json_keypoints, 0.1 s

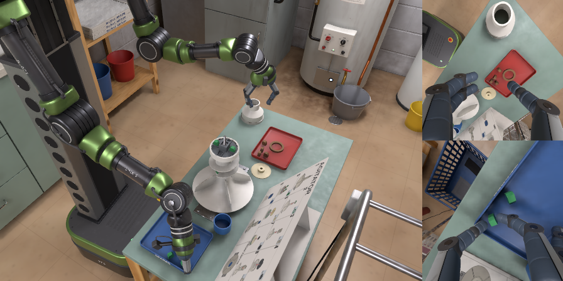R 564 -315 767, 0 -1 -100, -58 81 -1, 58, tips 0 -17 145, 12 15 147, -12 100 131. L 579 278 943, 0 0 -100, 88 48 0, 51, tips 0 34 146, 12 -33 146, -12 -33 146. Base. Camera 814 -680 1722, -29 64 -71, 91 41 0
{"right": {"points": [563.7, -314.7, 886.9, 586.5, -346.9, 767.1, 541.1, -283.8, 766.7], "thumb": [0.0, -17.4, 145.5], "index": [11.5, 14.8, 146.9], "middle": [-11.5, 100.1, 131.2]}, "left": {"points": [579.2, 277.7, 1063.0, 610.0, 294.6, 942.9, 548.0, 260.7, 943.0], "thumb": [0.0, 34.5, 145.6], "index": [11.5, -33.4, 146.3], "middle": [-11.5, -33.2, 146.1]}, "base": [0.0, 0.0, 0.000]}

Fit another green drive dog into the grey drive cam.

{"right": {"points": [563.7, -314.4, 886.6, 586.8, -347.0, 766.9, 541.1, -283.4, 766.4], "thumb": [0.0, -15.5, 145.9], "index": [11.5, 12.8, 146.8], "middle": [-11.5, 103.5, 128.0]}, "left": {"points": [579.3, 277.8, 1062.8, 610.2, 294.8, 942.7, 548.0, 260.8, 942.9], "thumb": [0.0, 34.4, 145.6], "index": [11.5, -32.9, 146.2], "middle": [-11.5, -33.3, 146.1]}, "base": [0.2, 0.0, 0.000]}
